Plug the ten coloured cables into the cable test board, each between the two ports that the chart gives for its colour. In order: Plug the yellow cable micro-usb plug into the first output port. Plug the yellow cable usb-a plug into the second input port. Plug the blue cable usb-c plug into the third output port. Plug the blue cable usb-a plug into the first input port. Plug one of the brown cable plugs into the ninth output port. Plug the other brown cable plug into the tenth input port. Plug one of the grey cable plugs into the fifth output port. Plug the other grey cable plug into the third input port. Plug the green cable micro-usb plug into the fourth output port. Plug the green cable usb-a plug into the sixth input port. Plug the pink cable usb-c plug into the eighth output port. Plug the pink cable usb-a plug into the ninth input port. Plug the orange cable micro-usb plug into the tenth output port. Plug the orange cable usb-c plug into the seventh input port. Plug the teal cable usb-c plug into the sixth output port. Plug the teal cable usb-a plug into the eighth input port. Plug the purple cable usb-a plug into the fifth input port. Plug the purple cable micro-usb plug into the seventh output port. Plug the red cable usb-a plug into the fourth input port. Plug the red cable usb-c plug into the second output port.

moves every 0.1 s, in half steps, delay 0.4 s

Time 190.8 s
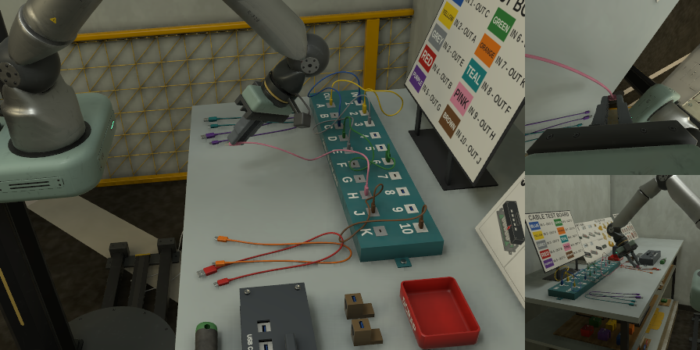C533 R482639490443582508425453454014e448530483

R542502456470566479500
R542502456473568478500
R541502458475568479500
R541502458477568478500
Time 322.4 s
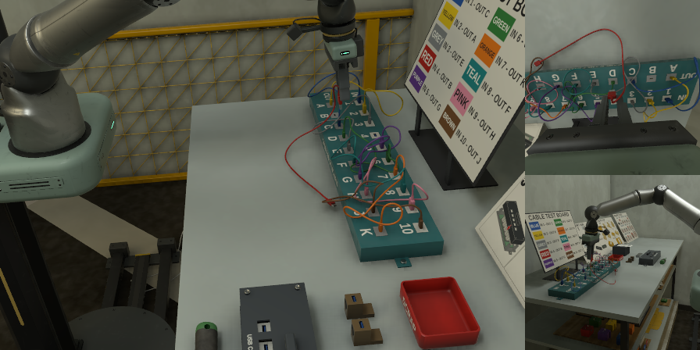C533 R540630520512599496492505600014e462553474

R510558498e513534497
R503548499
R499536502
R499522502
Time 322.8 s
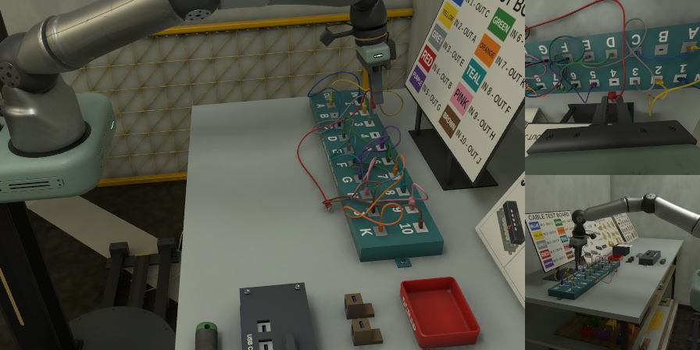C533 R555638521514599491493510599014e469564482

R500512500
R501506498
hold
hold
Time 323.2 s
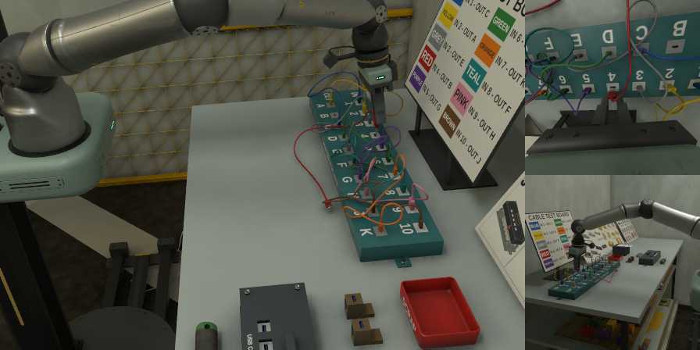C533 R555648521515598491493510599014e471567482

hold
hold
hold
R498502499
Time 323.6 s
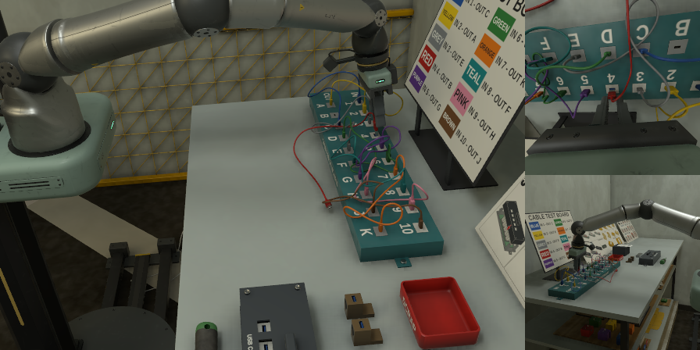C533 R555648521515598491493510599014e471568482

R495500497499500497500
R493500496
R494500499
R495502502
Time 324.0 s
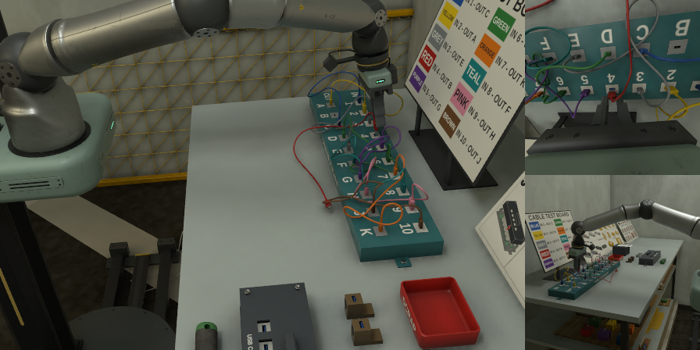C533 R555648521515598491493510599014e471567482

hold
R496502503501500507500
R499504506501500512500
R502504510501500512500
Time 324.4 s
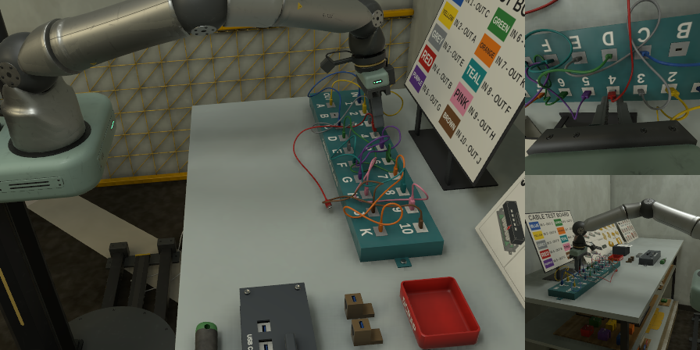C533 R554648521517598491493510599014e470566481

R502504510505500513500
R504504506508500515500
R502504505511500514500
R502506501512500508500
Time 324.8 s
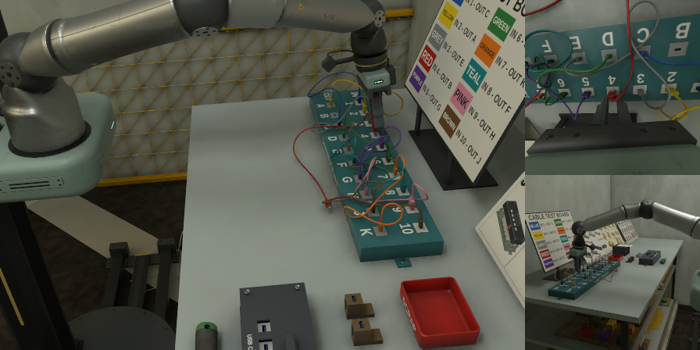C533 R554649521512599491493510599014e472569483

R500506500512500503500
R500510500
R500516500504500500500
hold
